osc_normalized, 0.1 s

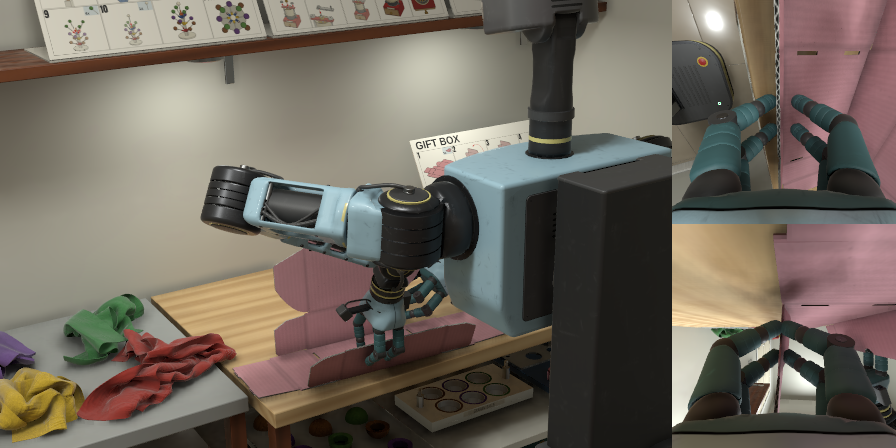R 503 -40 43, 8 87 -49, -100 9 0, 0, tips 19 -8 126, 19 4 125, -19 5 126, -19 -10 128. L 362 108 49, 33 -2 -94, 94 -7 33, 14, tips 19 15 131, 19 -15 131, -19 -15 131, -19 16 131. Base. Camera -972 952 827, 82 -47 -32, -51 -86 -3

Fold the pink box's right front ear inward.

[0.000, 0.000, 0.000, 0.000, 0.000, 0.000, 1.00, 0.000, 0.000, 0.000, 0.000, 0.000, 0.000, 0.000, 0.000, 0.000, 0.000, 0.000, 0.000, -0.003, 0.002, 0.003, -0.015, -0.024, -0.001, 0.91, 0.000, -0.010, 0.000, 0.000, 0.011, 0.000, 0.000, 0.000, 0.000, 0.000, 0.000, 0.000, 0.000, 0.000, 0.000]
